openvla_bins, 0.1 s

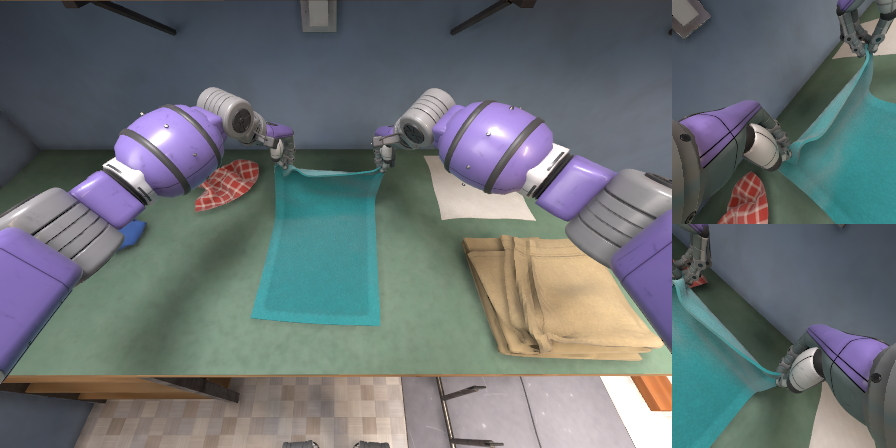R 113 -142 656, -1 58 82, -21 -80 56, 0, tips 14 41 124, 20 55 126, 4 55 125, -13 49 122. L -126 -148 665, 2 58 81, -43 74 -52, 0, tips 16 -45 121, 21 -58 126, 5 -58 125, -12 -51 121. Base. Head 0 52. Camera 580, 0 -61 -79

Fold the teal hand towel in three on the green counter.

127 134 126 131 128 128 0 128 128 128 128 128 128 128 128 128 128 128 128 127 133 126 131 129 127 0 128 128 128 128 128 128 128 128 128 128 128 128 128 128 128 128 128
